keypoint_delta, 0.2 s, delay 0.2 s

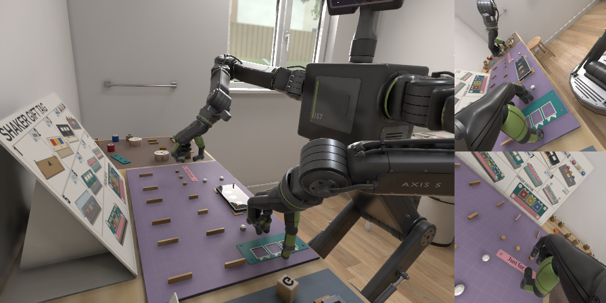R -111 303 803, 0 100 2, -91 1 -41, 13, tips 18 27 106, 17 67 107, 6 43 75, -10 40 66, -21 39 60. L 106 320 444, -3 100 1, 41 2 -91, 63, tips 15 -6 124, 24 -83 125, 6 -84 125, -10 -40 66, -21 -40 59. Base. Camera 345, 1 31 95, 100 -5 0

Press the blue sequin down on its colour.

R500500500504500502496500498t500500500i500500500m500500499r500500499l501500499 L499476502496500504504500498t500495500i500501500m500501500r500500500l500500501 B500500500
